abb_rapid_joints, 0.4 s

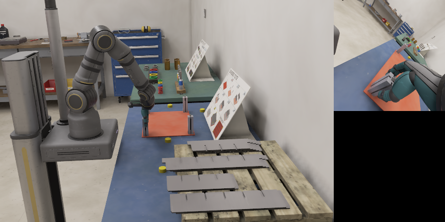R joints 17 18 38 136 56 31 -121, 307 204 853, -3 1 -100, 0 100 1, 38, tips 12 13 105, 20 64 106, 5 64 106. Torso joints 527. Base. Camera 378 -1384 1444, 2 95 -32, 100 -3 -3
MoveAbsJ [17.2,18.4,37.8,135.8,56.3,30.6,-121.4], vmax, fine, tool0;
g_MoveTo 38.2;
Set_thumb [11.9,13.3,104.5];
Set_index [19.9,64.0,105.9];
Set_middle [5.1,64.2,105.8];
Set_torso [527.0];
Set_base [0.0,0.0,0.0];

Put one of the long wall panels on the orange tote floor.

MoveAbsJ [17.3,14.5,38.0,135.9,55.6,33.5,-118.5], vmax, fine, tool0;
g_MoveTo 40.9;
Set_thumb [12.8,13.6,104.5];
Set_index [19.9,64.3,105.3];
Set_middle [5.1,64.6,105.3];
Set_base [-0.1,-0.2,0.0];
